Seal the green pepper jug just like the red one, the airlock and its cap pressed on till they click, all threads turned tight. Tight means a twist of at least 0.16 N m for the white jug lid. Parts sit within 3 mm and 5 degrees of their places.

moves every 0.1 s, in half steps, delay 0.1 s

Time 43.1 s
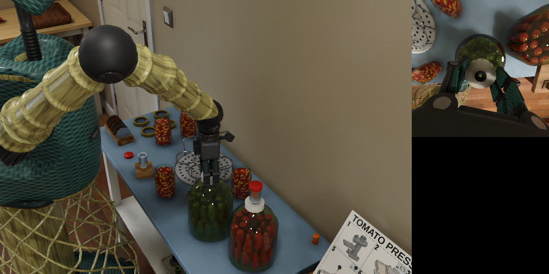C534 R500725536500600500514500401056e451588462

R500504503500534500500
R500504503500558500500
R500504503500578500500
R500504503500588500500
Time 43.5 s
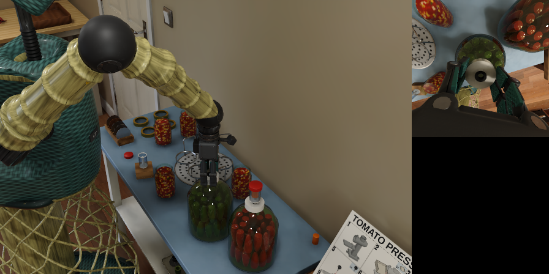C534 R500725536500600500474500403056e449582470

R500502503500588500500
R500502503500588500500
R500502503500590500500
R500502503500590500500
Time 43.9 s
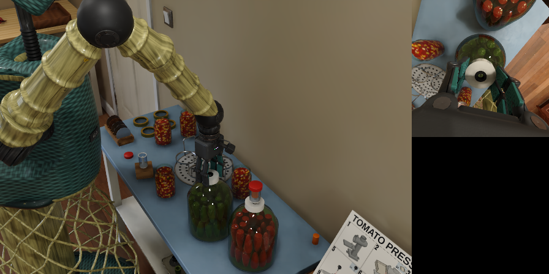C534 R501726537500600500420500440056e447575484

R500502503500588500500
R500502503500588500500
R500502503500586500500
R500502503500578500500
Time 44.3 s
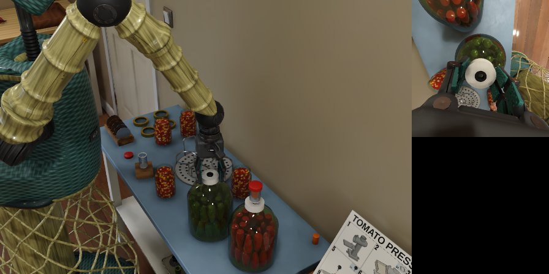C534 R501726536500600500400500503056e444569499

R500502503500568500500
R500500503500552500500
R499500504500536500500
R499500504500520500500
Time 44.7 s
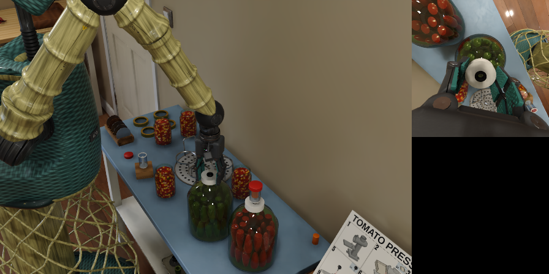C534 R501726536500600500409500541056e442567508

hold
hold
R499500504500514500500
R499500504500526500500
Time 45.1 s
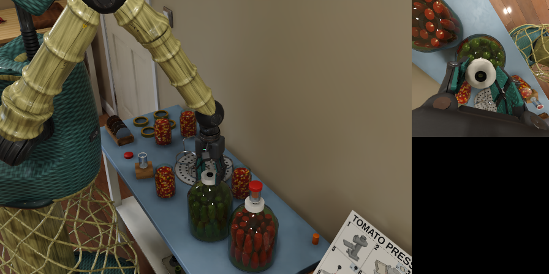C534 R501726536500600500412500548056e442567509

R499500504500530500500
R499500504500528500500
R499500504500518500500
hold
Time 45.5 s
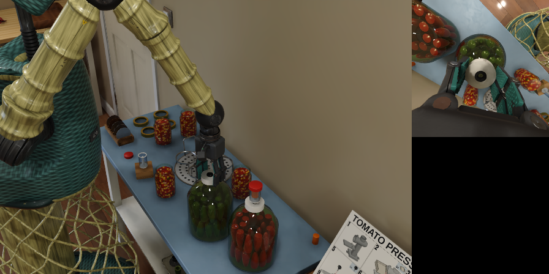C534 R501726536500600500422500563056e441567513

hold
R499500501500500500500
hold
hold
hold
R500500500
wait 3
R500500500500500500520
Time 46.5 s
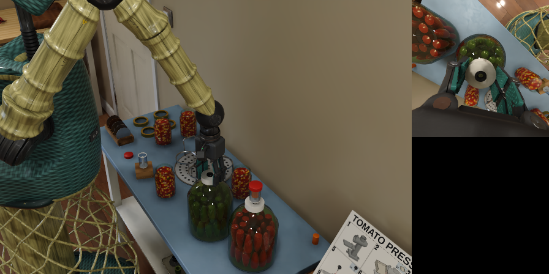C534 R501726536500600500422500563056e442567513

hold
hold
hold
hold
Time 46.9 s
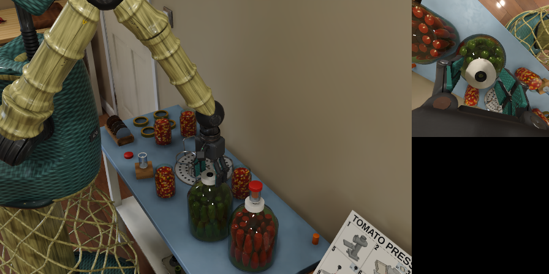C534 R501726536500600500422500563076e442567513

R499488501
R499472504500502500490
R488452516503510500500
R471436531504524501500
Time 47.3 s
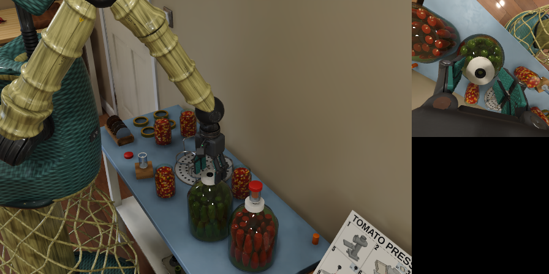C534 R500720538500600501424499565066e437563512

R451444550507538504500
R433472569511550505500
R428500577513556509500
R429516576515560511500
